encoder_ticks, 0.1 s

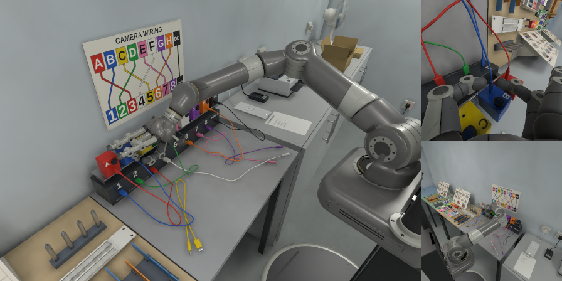R joints 15 71 71 86 -43 37 -65, 624 484 998, 2 76 -65, -14 64 75, 18, tips 0 -22 158, 30 122 159, 0 20 159, -30 113 167. Torso joints 773. Base. Camera 0 725 1558, 59 -54 -60, -67 -75 1
2216,2855,2861,3030,1560,2465,1308,18,0,-22,158,30,122,159,0,20,159,-30,113,167,773,0,0,2048

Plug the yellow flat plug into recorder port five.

2226,2848,2866,3038,1562,2469,1306,21,0,-23,158,30,124,158,0,21,160,-30,119,161,773,0,0,2048
